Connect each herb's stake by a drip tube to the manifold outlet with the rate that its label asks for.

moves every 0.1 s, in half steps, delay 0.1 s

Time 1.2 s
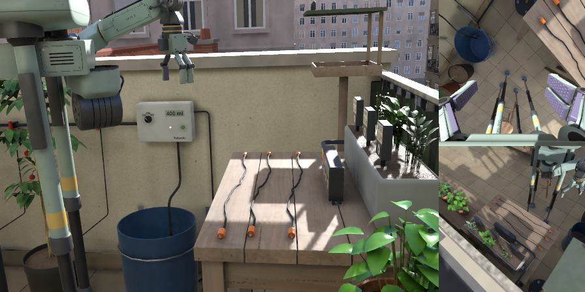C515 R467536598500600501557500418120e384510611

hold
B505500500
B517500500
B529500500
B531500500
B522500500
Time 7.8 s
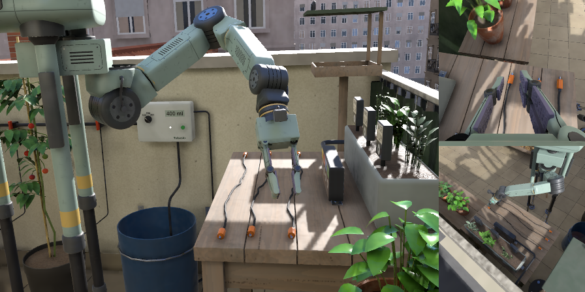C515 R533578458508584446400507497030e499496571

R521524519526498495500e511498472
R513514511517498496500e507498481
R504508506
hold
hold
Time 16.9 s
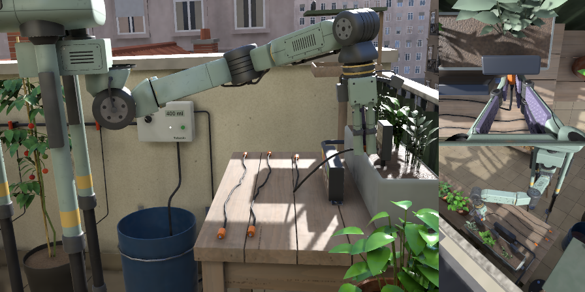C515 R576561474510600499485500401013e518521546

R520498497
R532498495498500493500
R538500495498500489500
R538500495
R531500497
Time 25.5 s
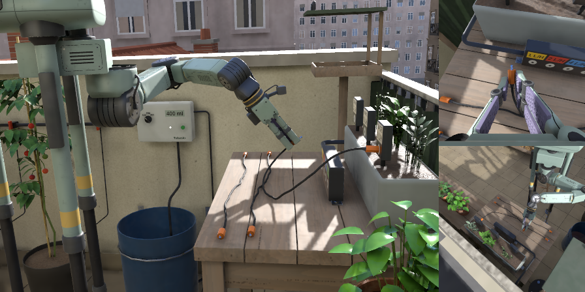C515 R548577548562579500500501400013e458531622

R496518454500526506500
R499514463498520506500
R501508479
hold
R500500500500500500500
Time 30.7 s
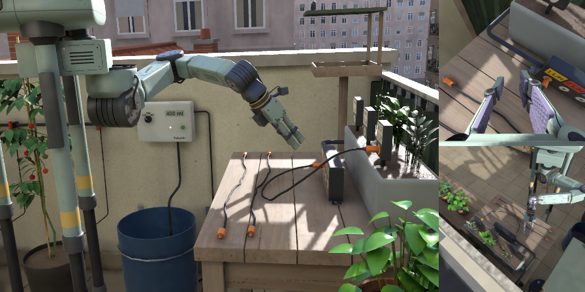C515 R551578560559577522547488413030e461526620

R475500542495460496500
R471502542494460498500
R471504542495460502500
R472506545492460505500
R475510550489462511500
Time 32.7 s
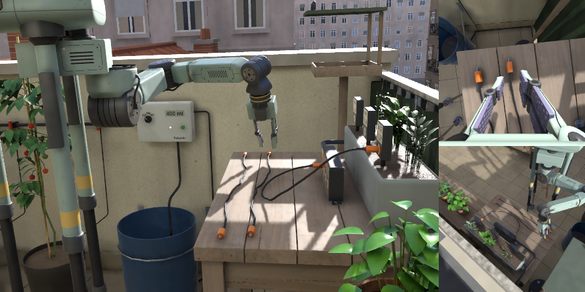C515 R538586589512596525597494475030e455535624

R506538524475488514500
R504538517486492510500
R503532508494496504470
R501518503
R501506503
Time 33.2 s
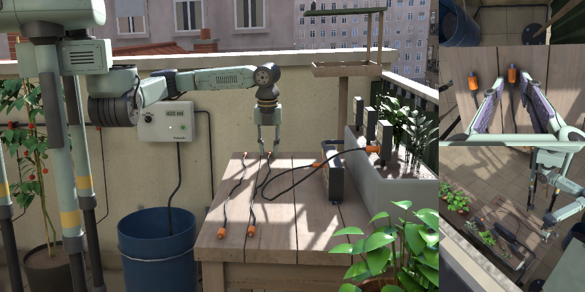C515 R539595594502599510598500482029e455541624

R499502502500500500500
hold
hold
hold
hold
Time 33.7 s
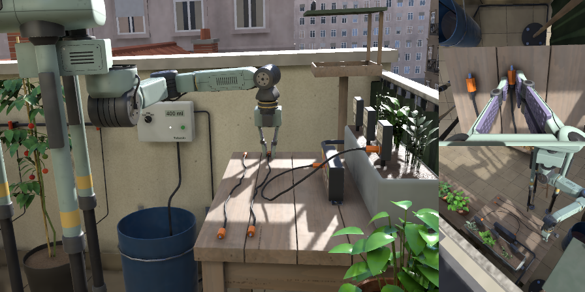C515 R539595594502599510598500482014e455541624

R502480501504508495500
R504458500508518490500
R510440497514526486500
R516436497517528483500
R523438496520530482500
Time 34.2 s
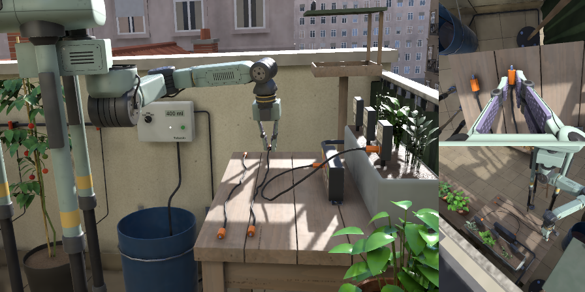C515 R540586594511598517595494469013e453535624

R526438493520530482500
R531442491520528482500
R536446490520528482500
R540450490522528483500
R541450488523528485500
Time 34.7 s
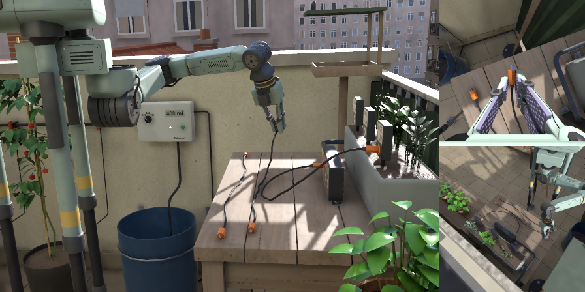C515 R548571592532590528582488444013e453527623

R541454483522530487500
R542454480519532488500
R543458476517534489500
R543460471515536493500
R540466468513538494500
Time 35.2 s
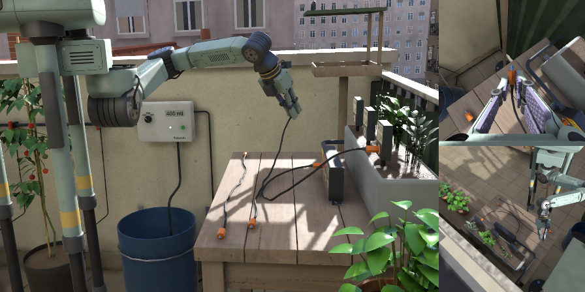C515 R559560587550581532562492422013e457522620

R537470465510538497500
R533476463509538499500
R532480461506538500500
R529484458504540501500
R527486457504540501500
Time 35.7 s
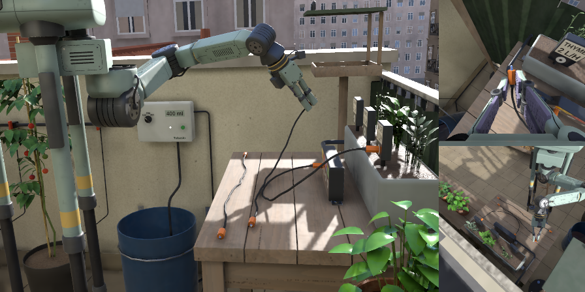C515 R568553577559578519532499405013e461522619

R524490454504540501500
R520496452501538503500
R516502453500536504500
R513504456499534504500
R508504462499528504500
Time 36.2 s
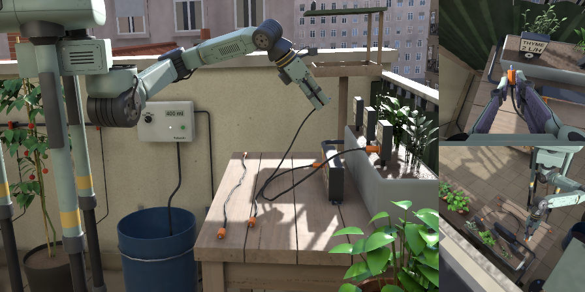C515 R574551565560580500498502400013e467525617

R504504472497522503500
R503504482
hold
R498500499500500500500
hold
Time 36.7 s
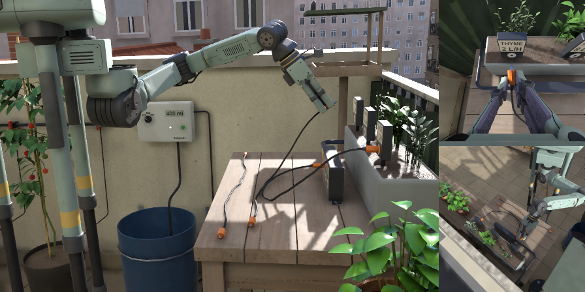C515 R575552560558581491485500401013e469527617

R499502502501500503500
R506508500503500514500
R511514498503500525500
R514516497505502532500
R516518497508502535500
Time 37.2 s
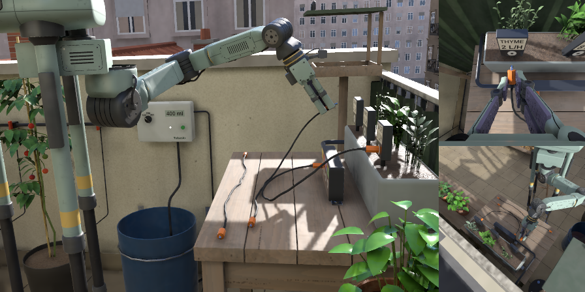C515 R576554560548587492485500401013e475524613

R518518498507500537500
R521520495507500537500
R526518495506500534500
R530516494505502532500
R532512495505502521500
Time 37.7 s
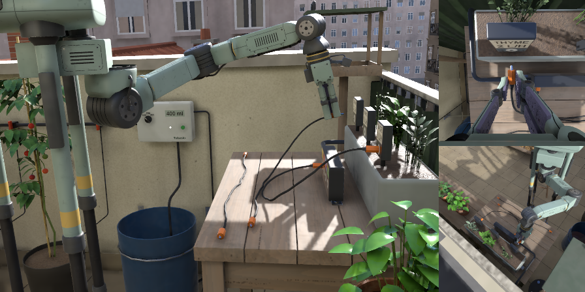C515 R581559559518598496484499401013e493520598

R530508494503500510500
R525502497
R520500497
R522500498501500498500
R526498495
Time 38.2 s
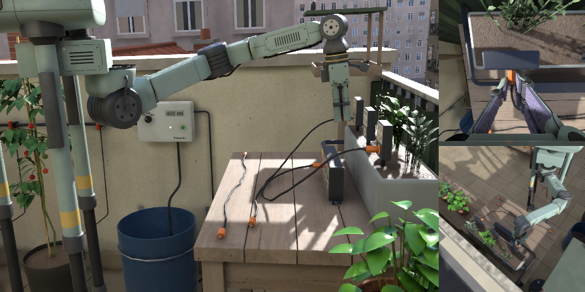C515 R588560558511599498483500401013e500520590

R530500494500500494500
R534500496500500489500
R527500495
hold
R516498497498498493500
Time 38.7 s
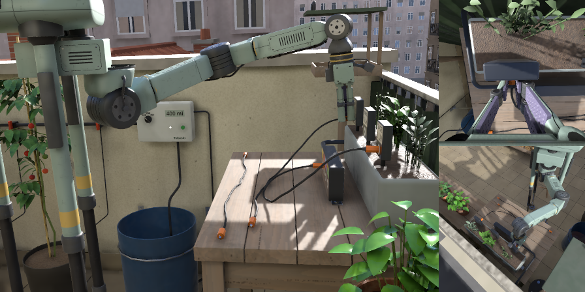C515 R590560558510600498483500402013e502520587

R504498500500498496500
R498498499
R496498500499498497500
R496498500
hold
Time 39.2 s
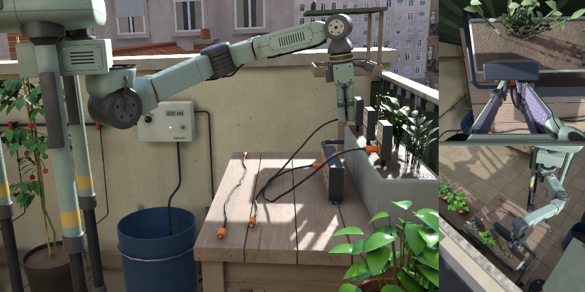C515 R590560558511599498483500401013e501520589

hold
R496498499500500500517
R498498499
R500496500
R500494500
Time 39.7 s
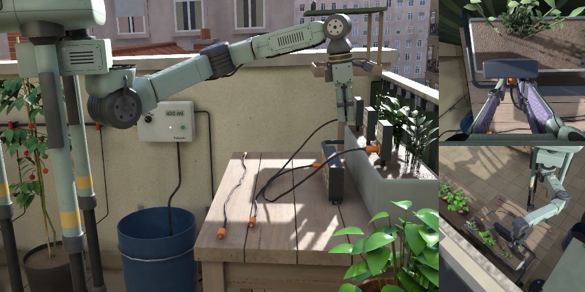C515 R590560558511599498483500401024e500520589

R492476499499502491500
R482456495496504481500
R469448491498508471500
R459458484498514467500
R454470476500518466500
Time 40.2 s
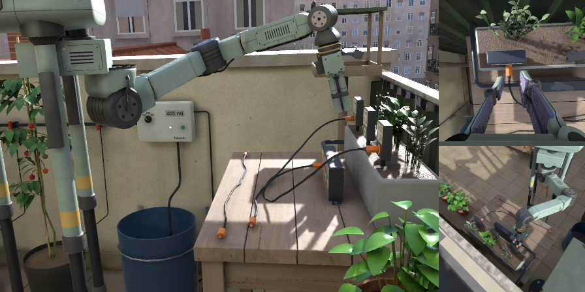C515 R584551556529596496478503403030e490517599

R451480466499520468500e439514558
R451490454501526470500
R453500448501528475500
R454506440501530479500
R455510434503532482500
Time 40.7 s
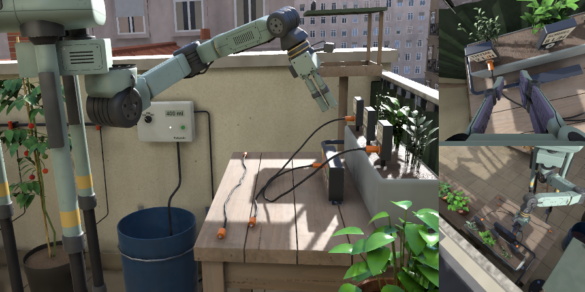C515 R573548546549586490461511409030e479519609

R453516427505536482500
R453520427505536482500
R449524427503536486500
R445526426504536491500
R442530427503538493500
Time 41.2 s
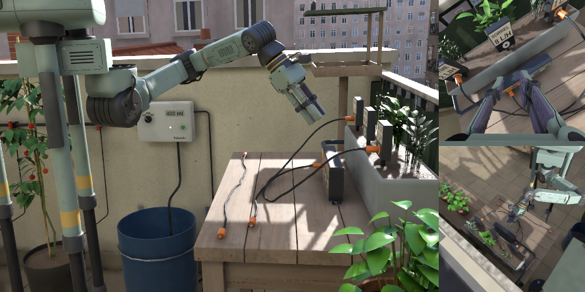C515 R559554525556579475435523428030e475526613

R438536427502538494500
R436540431501538498500
R434542430500540500500
R432544431501540503500
R431546429501540503500
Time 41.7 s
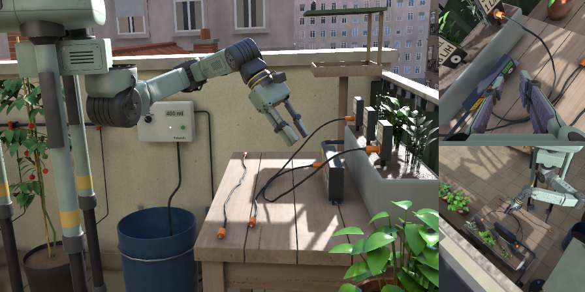C515 R542564506546578458415526454030e478534613

R430546426504538506500
R428548424507538509500
R430544426508536512500
R431544427512534513500
R436540431514532514500
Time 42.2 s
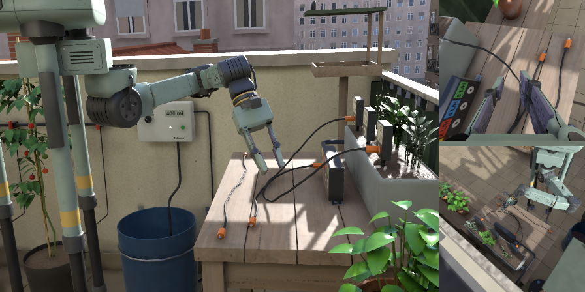C515 R524576487525584451403521486030e490536604

R443536436516528515500
R455528449512522513500
R469520465509516510500
R486510482504508506500
R494504493
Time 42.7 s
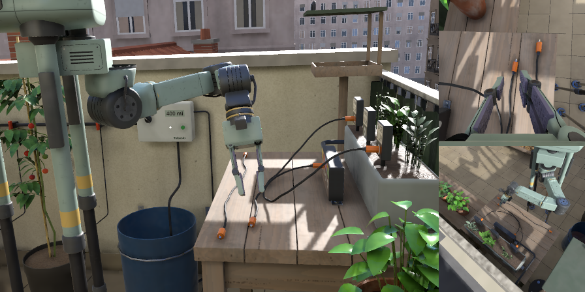C515 R514582475508590457401512505030e502534591

hold
hold
R501508492512504502500
R502518484525510503500
R503524475533514504500
R503528475535514505500
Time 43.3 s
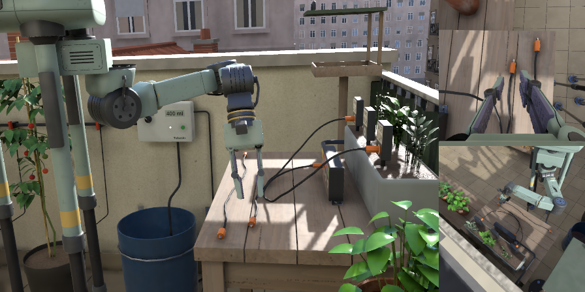C515 R515585473505594466401509511030e508530581

R502532477532514506500
R501538479528512506500
R501538485518508503500
R501532492510504502470
R500518496
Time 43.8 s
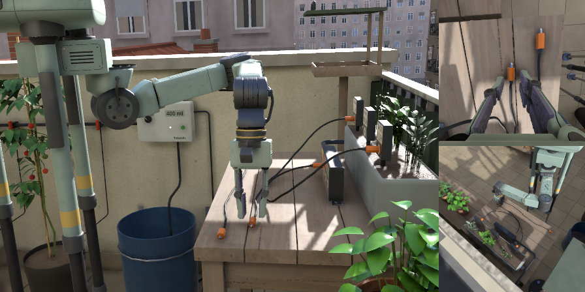C515 R515594468498599489402500522030e515527564

hold
hold
hold
hold
hold
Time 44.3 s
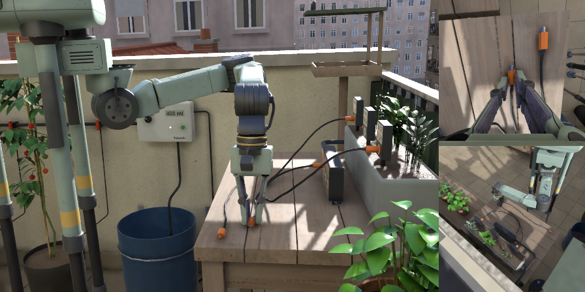C515 R515595467498599490402500522014e515528564

hold
hold
hold
hold
R500482500495492496500
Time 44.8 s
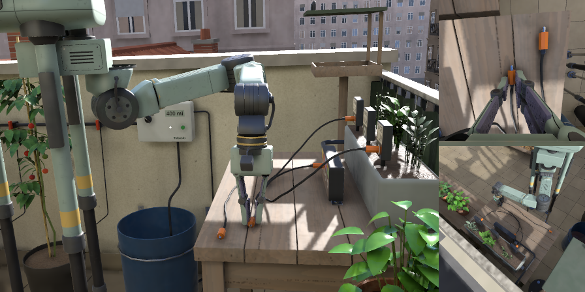C515 R515595467498599490402500522013e515528564

R502464501489482494500
R504450506485476490500
R507448509483472489500
R508450514481470488500
R511454517480468490500
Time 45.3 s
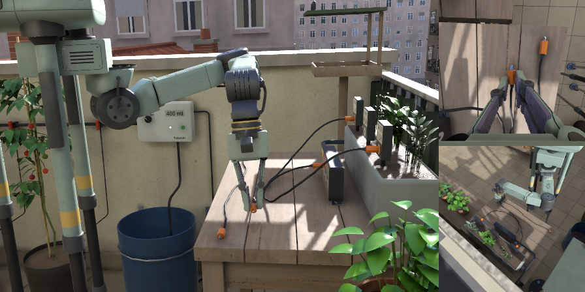C515 R516585469508598479400509503013e510522573

R512458519480468490500e473496554
R513464522479470492500e471502553
R514468525478470491500
R517470530478470491500
R518472532478470491500
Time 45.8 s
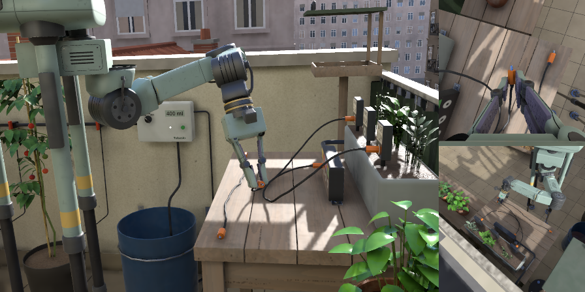C515 R519576474522592467404515476013e504521584

R519476535479470494500
R518482537481468495500
R520486542484466498500
R521490546487466501500
R523496552492464505500
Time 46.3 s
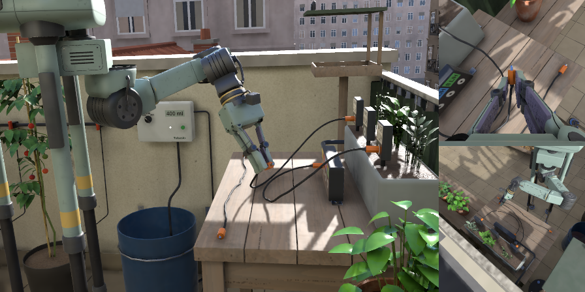C515 R524570484539583460417512445013e492524600

R523504553495462507500
R522508555497462507500
R523514558498462506500
R524518560498462506500
R523522562500464506500
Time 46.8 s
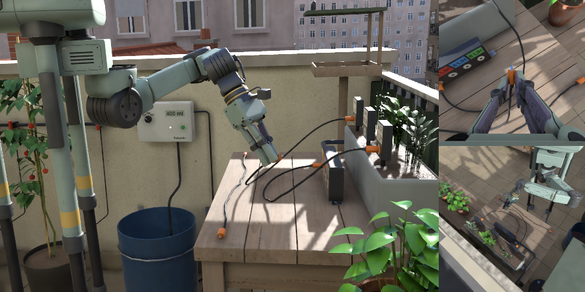C515 R530571499546583470440505420013e485524606

R526524566499462504500
R531524570497462501500
R537524572496462499500
R541520571496464494500
R546520571495468490500
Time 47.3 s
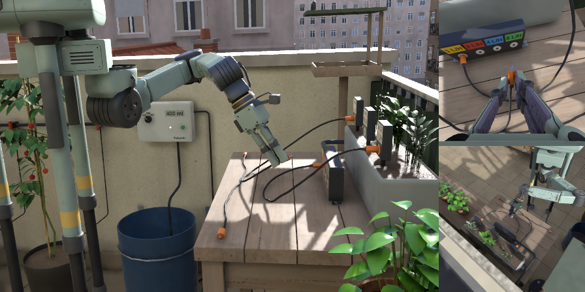C515 R538577516552584484469501405013e477526613

R539516560497476492500
R531510544497484497500
R519504524
R507502509500496500500
hold
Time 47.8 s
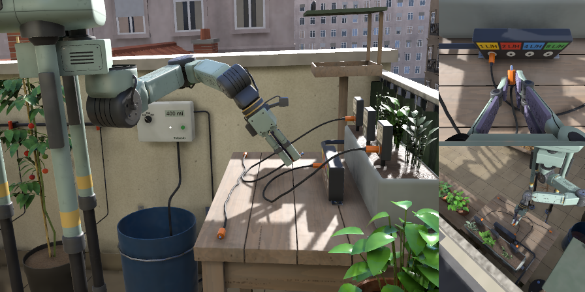C515 R546580528558581490484499401013e472529616

hold
R505506498502500511500
R511512498505500526500
R514516497506502534500
R516518497506502534500
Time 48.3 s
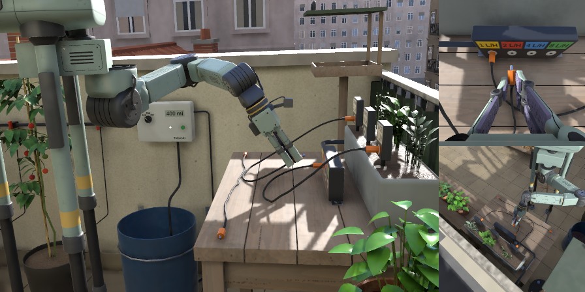C515 R547582528548587493485500401013e478527612

R519518496505500536500
R520518497507500537500
R526518495505500536500
R530518494505500532500
R532512495505500521500
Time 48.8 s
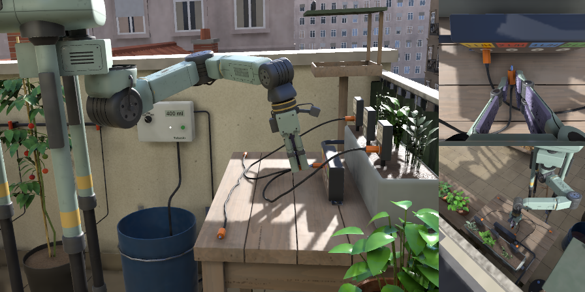C515 R553587527517598497485500401013e491527602

R532506495503500510500
R525502497
R520500497
R523500496
R527500495499500497500
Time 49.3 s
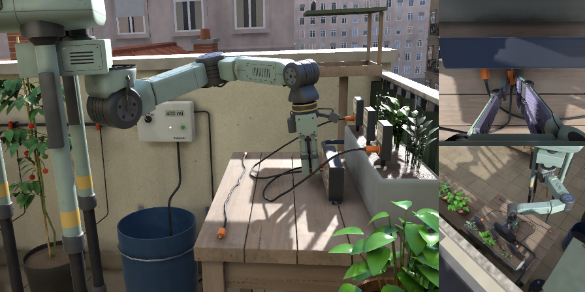C515 R559588526510600499484500401013e496527597

R532500495498500493500
R538500495498500489500
hold
hold
R515498499498498493500
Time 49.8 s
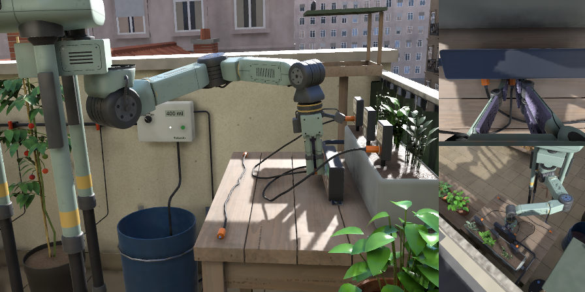C515 R561588525509600499484500401013e498528595

R506498500500498496500
R500498500
R496498500499498497500
R496498500
hold
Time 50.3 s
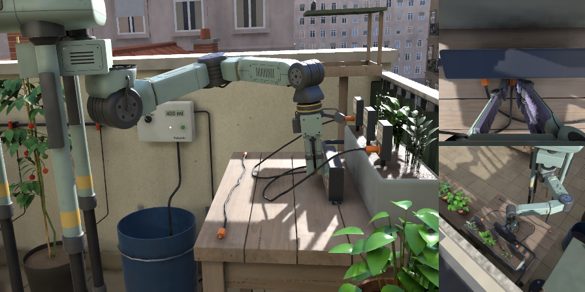C515 R561588525510599498484500401013e497528596

hold
R497498501500500500517
hold
R500496500
R500494500
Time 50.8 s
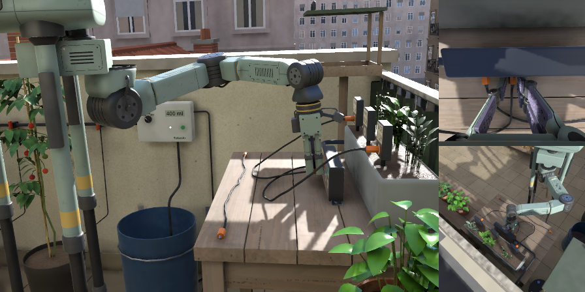C515 R561588526510599498484500401029e497527596

R493476502499496491500
R485456507497494480500
R473450513496492471500
R467458520496488466500
R465470525496482466500
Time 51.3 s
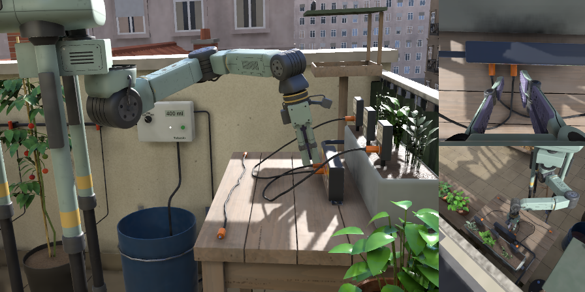C515 R556579528529596498490501401030e487522604

R467478530495478468500
R469488537496474471500
R473494543495470474500e446502535
R477502545495468479500
R479506550494466481500
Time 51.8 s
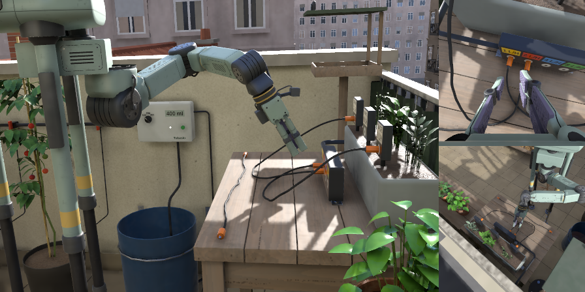C515 R549576538552585504514496401030e472520614

R478508552495464485500
R478508554493462489500
R474508552493462495500
R469506554491460501500
R465504553492460505500
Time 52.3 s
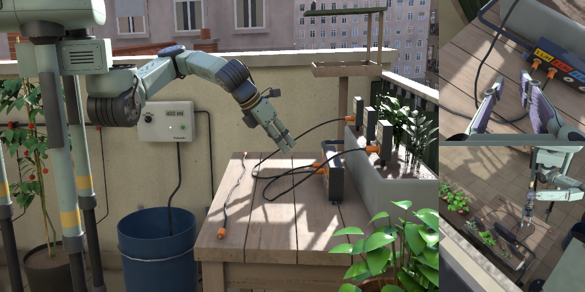C515 R542577551555581517545488411030e462522619

R464504550493462508500
R459502551493460506500
R457500550494460504500
R456502554494460504500
R455504556494460504500
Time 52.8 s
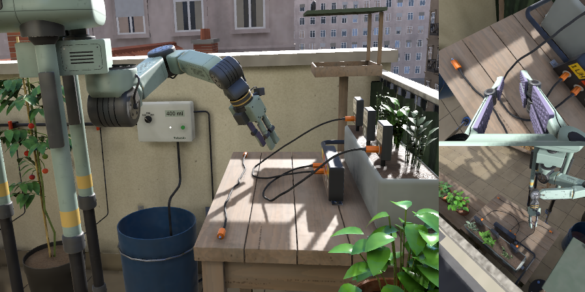C515 R531578564543585529573485434030e454521621

R455508558493462506500
R455510562495462509500
R458514565496464509500
R460516566499464508500
R469516554499472508500
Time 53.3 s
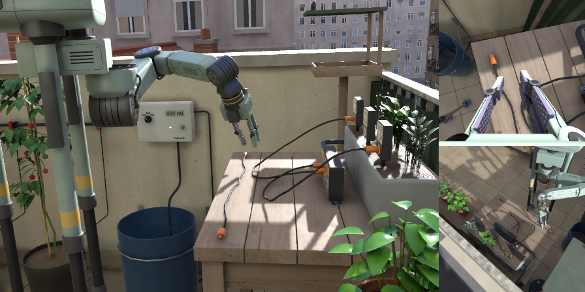C515 R520581580527589537592488462030e442522624

R479512539499480508500
R488506519
hold
hold
hold
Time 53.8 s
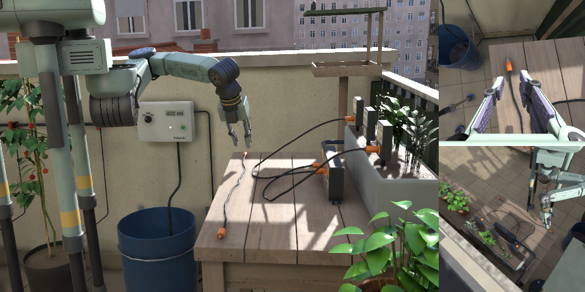C515 R517582585521590539595491470030e439522624

R505508510489496507500
R506518519477490510500
R507526526471488515500
R508528524468488516500
R508532524471488515500
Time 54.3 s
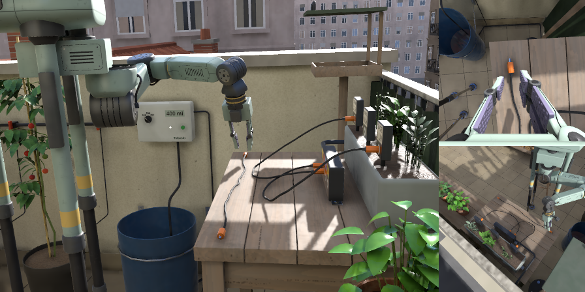C515 R518587590509597522598496479030e437529626

R508538524476490512500
R504538517486494510500
R502532507494498504470
R500518504497498501500
hold
